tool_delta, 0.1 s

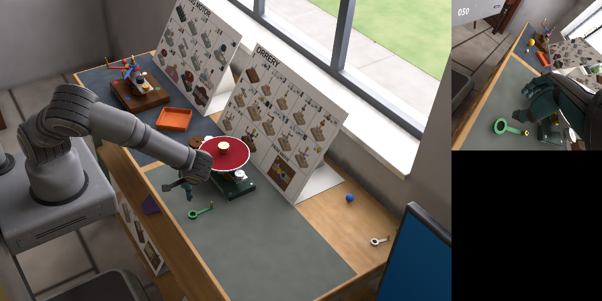R -105 979 940, -1 100 1, -24 -1 97, 37, tips 12 14 105, 21 64 106, 6 64 105. Base. Camera 1043, 0 66 75, 100 0 0

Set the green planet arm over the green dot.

R496463523500500501499t500499500i500501500m500500500 B500500500
